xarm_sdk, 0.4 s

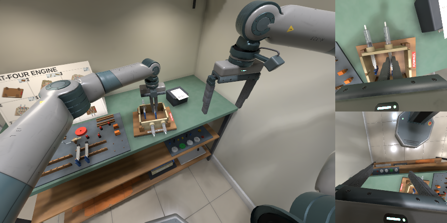R 431 -296 273, 0 0 -100, 0 100 0, 128. L 695 -72 70, 0 0 -100, 0 -100 0, 8. Base. Head -13 43. Camera 136 -21 579, 71 -17 -69, -23 -97 0
right.set_servo_cartesian([430.9, -296.2, 272.7, 179.9, -0.1, -180.0])
right.set_gripper_position(850)
left.set_servo_cartesian([695.0, -71.8, 70.2, -180.0, 0.0, -0.2])
left.set_gripper_position(55)
base.move(0.0, 0.0, 0.0)
head.move(-13.2, 43.0)

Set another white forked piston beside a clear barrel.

right.set_servo_cartesian([430.9, -296.1, 272.6, 180.0, -0.1, -180.0])
left.set_servo_cartesian([709.6, -72.0, 69.1, -179.8, -1.3, -0.2])
left.set_gripper_position(2)
